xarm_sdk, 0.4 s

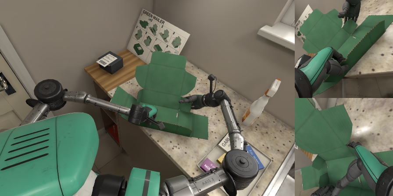R 572 -302 997, -16 93 -32, 69 -13 -72, 96, tips 15 -36 107, 21 130 107, 4 130 108, -12 131 104, -30 124 85. L 439 -176 962, 4 -1 -100, -94 33 -4, 0, tips 17 -40 123, 21 -53 126, 6 -49 124, -12 -45 121, -28 -49 109. Base. Camera -49 -207 1708, 65 7 -76, 17 -98 5
right.set_servo_cartesian([572.0, -301.6, 997.2, -114.1, -38.3, 25.0])
right.set_gripper_position(850)
right.move_thumb(15.2, -36.2, 106.5)
right.move_index(21.3, 129.7, 106.7)
right.move_middle(3.7, 130.5, 108.1)
right.move_ring(-12.2, 131.3, 104.2)
right.move_little(-30.1, 123.6, 85.1)
left.set_servo_cartesian([438.6, -176.2, 962.1, -177.8, 0.2, -109.6])
left.set_gripper_position(0)
left.move_thumb(17.3, -39.7, 123.4)
left.move_index(21.1, -52.7, 125.5)
left.move_middle(5.6, -48.8, 124.3)
left.move_ring(-12.0, -44.8, 120.8)
left.move_little(-27.8, -48.8, 109.2)
base.move(0.0, 0.0, 0.0)

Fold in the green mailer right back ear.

right.set_servo_cartesian([559.6, -296.2, 994.4, -119.5, -45.7, 28.4])
right.move_thumb(15.3, -36.4, 106.3)
right.move_index(21.3, 129.8, 106.6)
right.move_middle(3.8, 130.6, 108.1)
right.move_ring(-12.2, 131.3, 104.3)
right.move_little(-30.9, 126.3, 81.3)
left.set_servo_cartesian([438.4, -176.3, 951.8, -178.4, 0.4, -109.7])
left.move_thumb(19.3, -71.2, 107.5)
left.move_index(19.1, -33.8, 116.5)
left.move_middle(5.2, -41.0, 120.1)
left.move_ring(-11.6, -43.3, 120.0)
left.move_little(-27.7, -48.8, 109.2)
